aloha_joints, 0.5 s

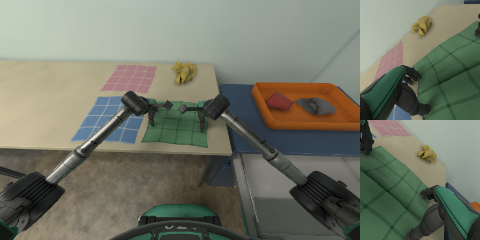R joints 32 27 -43 107 10 -80 46, 515 -96 795, 1 -1 -100, 100 1 1, 96, tips 15 -12 123, 21 106 124, 4 100 126, -13 107 122, -27 101 104. L joints 32 29 -39 106 14 -77 43, 529 125 794, 0 0 -100, -100 0 0, 71, tips 14 -5 125, 21 -89 126, 4 -91 125, -13 -86 122, -27 -84 110. Torso joints 240. Base. Head 0 45. Camera 133 0 1284, 61 0 -79, 0 -100 0
[0.558, 0.510, -0.681, 1.844, 0.242, -1.348, 0.745, 0.73, 0.014, -0.005, 0.125, 0.021, -0.089, 0.126, 0.004, -0.091, 0.125, -0.013, -0.086, 0.122, -0.027, -0.084, 0.110, 0.564, 0.473, -0.745, 1.874, 0.181, -1.389, 0.796, 1.00, 0.015, -0.012, 0.123, 0.021, 0.106, 0.124, 0.004, 0.100, 0.126, -0.013, 0.107, 0.122, -0.027, 0.101, 0.104, 0.240, 0.000, 0.000, 0.000, 0.001, 0.786]

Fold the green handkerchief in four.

[0.561, 0.506, -0.683, 1.826, 0.245, -1.341, 0.740, 0.73, 0.015, -0.006, 0.125, 0.021, -0.089, 0.126, 0.004, -0.091, 0.125, -0.013, -0.086, 0.122, -0.028, -0.087, 0.109, 0.576, 0.462, -0.743, 1.844, 0.202, -1.392, 0.784, 1.00, 0.015, -0.012, 0.123, 0.021, 0.105, 0.124, 0.004, 0.108, 0.126, -0.013, 0.107, 0.121, -0.028, 0.104, 0.102, 0.239, 0.000, 0.000, 0.000, 0.002, 0.786]
